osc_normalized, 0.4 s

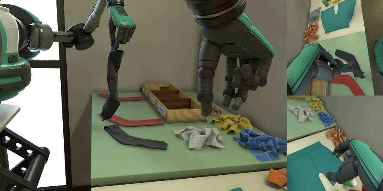R 503 -380 278, -1 1 -100, 89 45 0, 49, tips 15 15 125, 23 79 126, 6 79 126, -10 40 66, -22 39 59. L 392 123 325, -11 21 -97, -45 86 24, 0, tips 16 -37 125, 18 -51 125, 6 -45 63, -10 -43 56, -22 -42 51. Base. Camera 312 -685 377, 22 94 -26, 98 -21 4

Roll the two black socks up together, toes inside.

[0.000, 0.000, 0.000, 0.000, 0.000, 0.000, -0.03, 0.000, 0.000, 0.000, 0.000, 0.000, 0.000, 0.000, 0.000, 0.000, 0.000, 0.000, 0.000, 0.000, 0.000, 0.000, -0.058, 0.065, -0.003, -0.006, 0.003, -0.317, 1.00, 0.000, 0.000, 0.000, 0.000, 0.000, 0.000, 0.000, 0.000, 0.000, 0.000, 0.000, 0.000, 0.000, 0.000, 0.000, 0.000, 0.000, 0.000]
